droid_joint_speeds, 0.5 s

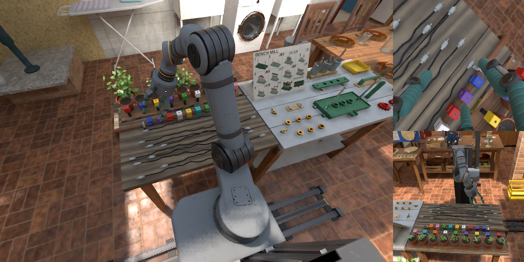R joints 11 -26 23 101 13 58 -13, 575 178 217, 5 39 -92, 7 92 39, 82. Torso joints 765. Base. Head -17 54. Camera 10 147 790, 56 -17 -81, -29 -96 0

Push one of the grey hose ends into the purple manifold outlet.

[0.53, -0.30, 1.02, 0.03, 2.07, 0.03, -2.11, 0.84, 0.000, 0.000, 0.000, 0.000, 0.00, 0.00]
